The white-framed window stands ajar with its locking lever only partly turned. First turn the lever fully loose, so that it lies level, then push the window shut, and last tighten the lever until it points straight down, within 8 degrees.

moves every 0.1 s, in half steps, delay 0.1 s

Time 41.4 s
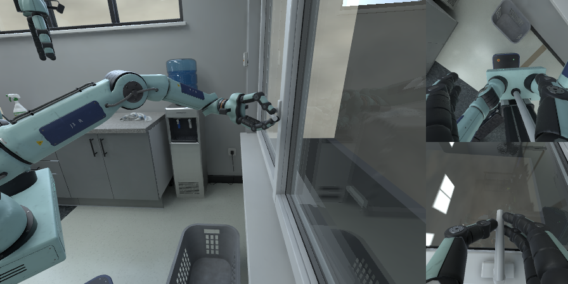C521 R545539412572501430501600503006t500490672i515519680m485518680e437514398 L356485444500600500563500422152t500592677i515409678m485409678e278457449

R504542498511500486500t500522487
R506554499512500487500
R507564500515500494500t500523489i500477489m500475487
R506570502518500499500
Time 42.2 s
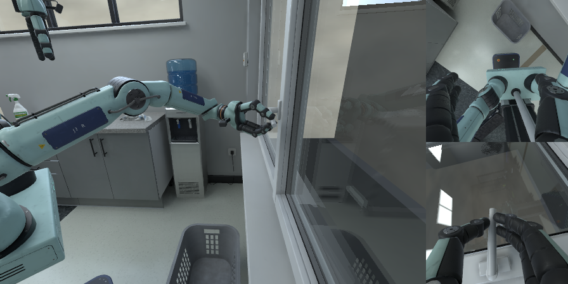C521 R545548415572508431517594529007t500474678i515501673m485507676e439518398 L355485443501600500563500422152t500592677i515409678m485409678e278457449

R511558518540498503500
R511556521540498503500e523502480
R512554524540496503500e525500477
R511552531540496503500e519498479
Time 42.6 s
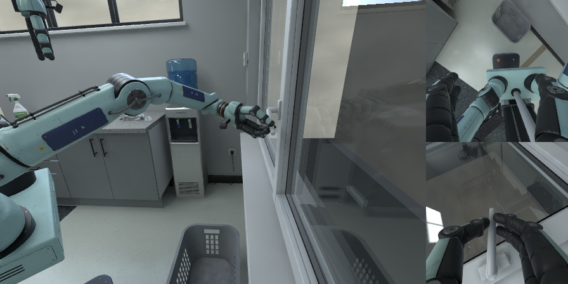C521 R545553418572525436520582553007t500474678i515501673m485507676e442517395 L356485443501600500563500422152t500592677i515409678m485409678e278457449

R512548534540496503500e516496479
R511546538540494503500e517492480
R511542541540494503500t500537483m500485492e515492476
R512540544540492503500e518490473
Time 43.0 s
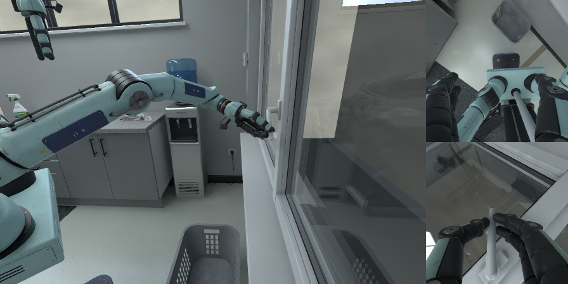C521 R546558422573539445522563574007t500474678i515501673m485506676e444514390 L356485443501600500563500422152t500592677i515409678m485409678e278457449

R511536546539492502500e517490475
R512530547540492500500e518490473
R511528548540492500500e518490473
R510524550538492499500e517492470
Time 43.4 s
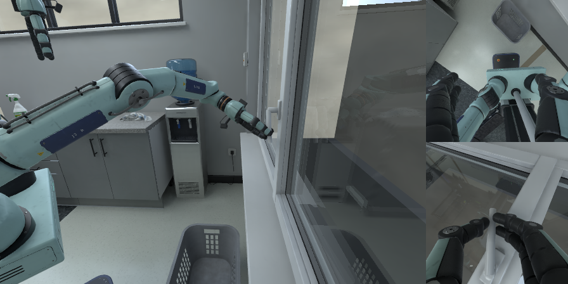C521 R546560428574552458523540589007t500473678i515500672m485506676e446511384 L356485443501600500563500422152t500592677i515409678m485409678e278458449

R510520550536492499500e516494472
R509516547533490500500e517492475
R509514544528490499500e514494478
R509512542524492498500e510498483
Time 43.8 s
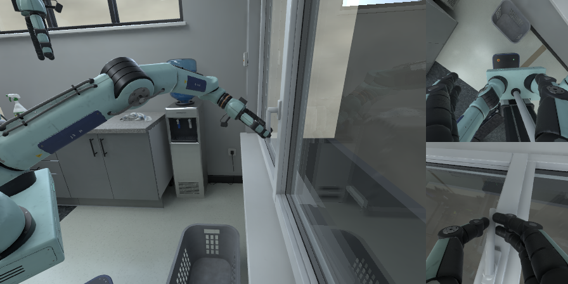C521 R547561432576558471524517596007t500473678i515500672m485506676e449508378 L356485443501600500563500422152t500592677i515409678m485409678e278457449

R509512537518492499500e510502490
R509512537513490500500e509504492
R509510534510490500500e508506496
R509510534510492500500e507508498
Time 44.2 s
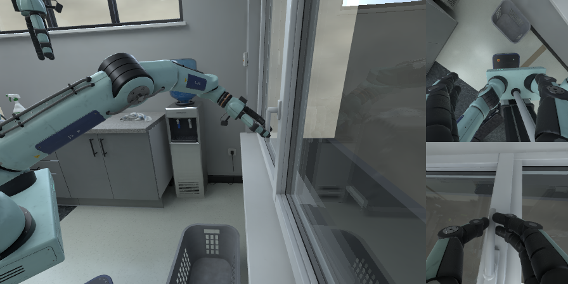C521 R547561435576561478523506597007t500473678i515500672m485505676e450507375 L356485443501600500563500422152t500592677i515409678m485409678e278457449

R507510533510492497500e507506500
R509510532507492498500e504506501
R507510530506492499500e505506504
Re504506505
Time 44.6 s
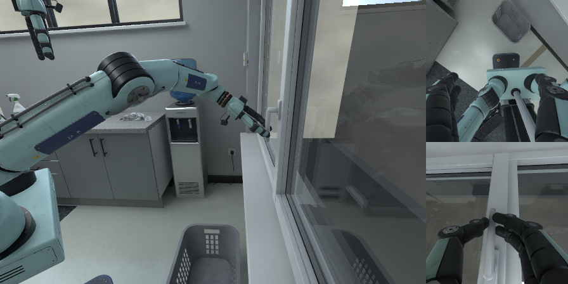C521 R547561436577561480524501597007t500473678i515500672m485505676e450507374 L356485443501600500563500422152t500592677i515409678m485409678e278457449

hold
hold
R512524517501486498500t500520493i500497498m500493496
R511524506501480498500t500501500i500499500m500499500
